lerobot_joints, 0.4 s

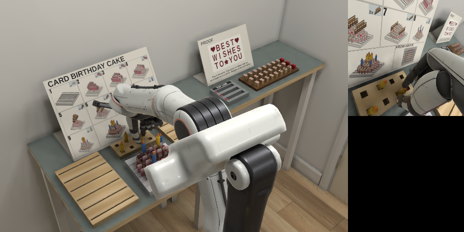R joints 4 18 101 -55 51 65, 678 -129 53, 0 1 -100, 57 -82 -1, 8, tips 21 45 176, 22 88 179, 9 62 106, -14 57 94, -30 56 85. Torso joints 349. Base. Camera -234 387 973, 63 -46 -62, -59 -81 0
{"j1.pos": 3.8, "j2.pos": 18.1, "j3.pos": 101.3, "j4.pos": -55.3, "j5.pos": 50.7, "j6.pos": 64.8, "grip.pos": 6, "thumb_x.pos": 21.2, "thumb_y.pos": 45.3, "thumb_z.pos": 176.2, "index_x.pos": 22.0, "index_y.pos": 87.8, "index_z.pos": 178.6, "middle_x.pos": 9.1, "middle_y.pos": 62.0, "middle_z.pos": 105.6, "ring_x.pos": -13.9, "ring_y.pos": 57.0, "ring_z.pos": 93.8, "little_x.pos": -30.0, "little_y.pos": 55.8, "little_z.pos": 84.6, "t1.pos": 349.4, "forward.pos": 0.0, "left.pos": 0.0, "turn_left.pos": 0.0}

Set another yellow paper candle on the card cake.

{"j1.pos": 3.8, "j2.pos": 18.1, "j3.pos": 101.3, "j4.pos": -55.4, "j5.pos": 50.7, "j6.pos": 64.9, "grip.pos": 1, "thumb_x.pos": 21.2, "thumb_y.pos": 49.3, "thumb_z.pos": 176.2, "index_x.pos": 22.0, "index_y.pos": 80.8, "index_z.pos": 177.6, "middle_x.pos": 9.0, "middle_y.pos": 62.0, "middle_z.pos": 105.8, "ring_x.pos": -14.1, "ring_y.pos": 56.7, "ring_z.pos": 93.3, "little_x.pos": -30.0, "little_y.pos": 56.1, "little_z.pos": 84.2, "t1.pos": 349.4, "forward.pos": 0.0, "left.pos": 0.0, "turn_left.pos": 0.0}
